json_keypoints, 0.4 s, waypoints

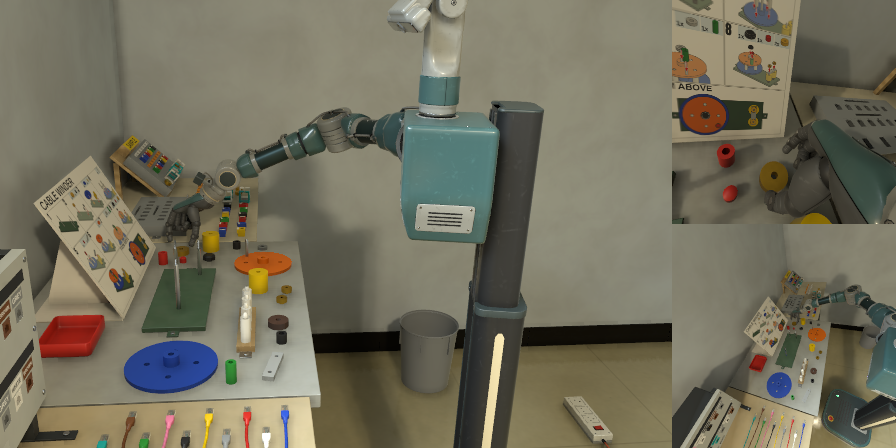R 693 -361 860, 11 33 -94, 95 -32 0, 36, tips 15 11 124, 15 82 125, 6 44 75, -10 40 66, -21 40 59. Base. Camera 134 1171 1456, 8 -94 -32, -99 -10 3
{"arm": {"points": [679.6, -400.2, 972.2, 666.7, -351.9, 859.5, 720.0, -370.0, 859.7], "thumb": [15.0, 11.4, 124.5], "index": [15.2, 81.8, 125.3], "middle": [6.1, 43.6, 74.6], "ring": [-9.9, 40.1, 66.4], "little": [-21.3, 39.5, 59.2]}, "base": [0.0, 0.0, 0.000]}

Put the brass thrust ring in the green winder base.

{"arm": {"points": [681.5, -398.5, 946.3, 668.3, -350.2, 833.6, 722.0, -368.4, 833.8], "thumb": [15.1, 11.6, 124.5], "index": [15.2, 81.9, 125.4], "middle": [6.1, 43.7, 74.2], "ring": [-10.3, 40.2, 66.5], "little": [-21.1, 39.6, 59.1]}, "base": [-0.1, -0.3, 0.000]}
